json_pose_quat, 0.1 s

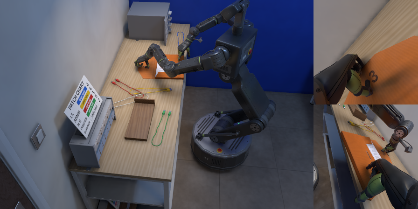R 448 -48 31, 1 4 -100, 32 95 4, 66, tips 15 -11 123, 15 97 126, 6 44 74, -10 40 66, -22 39 59. L 665 220 0, -2 11 -99, -92 -39 -2, 29, tips 16 -19 106, 15 -82 107, 6 -44 73, -10 -40 65, -21 -39 59. Base. Camera -576 1599 1351, 45 -56 -69, -80 -60 -4
{"right": {"position": [0.448, -0.048, 0.031], "rotation": [0.001, 0.162, 0.987, 0.020], "gripper": 0.066, "thumb": [0.015, -0.011, 0.123], "index": [0.015, 0.097, 0.126], "middle": [0.006, 0.044, 0.074], "ring": [-0.010, 0.040, 0.066], "little": [-0.022, 0.039, 0.059]}, "left": {"position": [0.665, 0.220, 0.000], "rotation": [0.039, -0.832, 0.552, 0.038], "gripper": 0.029, "thumb": [0.016, -0.019, 0.106], "index": [0.015, -0.082, 0.107], "middle": [0.006, -0.044, 0.073], "ring": [-0.010, -0.040, 0.065], "little": [-0.021, -0.039, 0.059]}, "base": [0.000, 0.000, 0.000]}

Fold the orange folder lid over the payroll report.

{"right": {"position": [0.448, -0.050, 0.022], "rotation": [-0.002, 0.163, 0.987, 0.003], "gripper": 0.064, "thumb": [0.015, -0.010, 0.123], "index": [0.015, 0.093, 0.126], "middle": [0.006, 0.044, 0.075], "little": [-0.021, 0.039, 0.059]}, "left": {"position": [0.663, 0.219, -0.003], "rotation": [0.032, -0.832, 0.553, 0.040], "gripper": 0.023, "thumb": [0.016, -0.020, 0.106], "index": [0.017, -0.074, 0.107], "ring": [-0.010, -0.040, 0.064], "little": [-0.021, -0.039, 0.058]}}
